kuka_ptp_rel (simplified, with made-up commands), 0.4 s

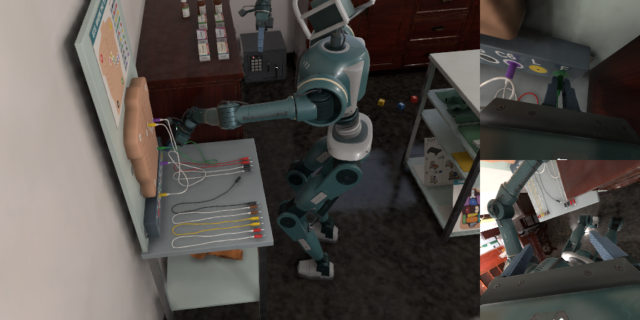R joints -25 131 52 120 -23 59 -143, 322 -88 1178, -5 60 -80, 17 -79 -59, 110. L joints 84 16 -120 62 49 -51 -84, 679 178 812, 64 23 -73, 34 -94 0, 11. Torso joints 381. Base. Camera -22 1460 2028, 21 -71 -68, -97 -24 -4

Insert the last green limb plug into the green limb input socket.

R: PTP_REL {A1 -0.13, A2 0.08, A3 -0.01, A4 -0.14, A5 0.01, A6 0.02, A7 -0.08}
L: PTP_REL {A1 -0.52, A2 -0.63, A3 0.31, A4 -2.52, A5 1.03, A6 1.06, A7 -1.83}
L: GRIP(0.0)
